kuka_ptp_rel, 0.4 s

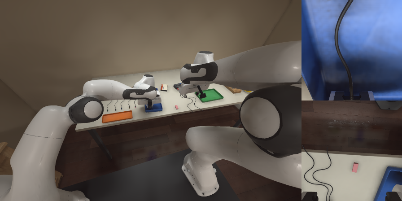R joints -18 -36 2 157 2 58 -17, 389 -450 239, 0 0 -100, 0 100 0, 80. L joints 28 62 32 63 -25 68 -132, 556 -198 33, -14 2 -99, -16 -99 0, 17. Camera -84 -23 720, 70 -20 -68, -28 -96 0

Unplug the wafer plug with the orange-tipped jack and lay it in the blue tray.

R: PTP_REL {A1 -0.02, A2 0.05, A3 -0.02, A4 -0.02, A5 -0.01, A6 -0.03, A7 -0.03}
L: PTP_REL {A1 0.09, A2 0.77, A3 -0.25, A4 0.16, A5 -0.23, A6 -0.90, A7 0.05}
L: GRIP(0.0)
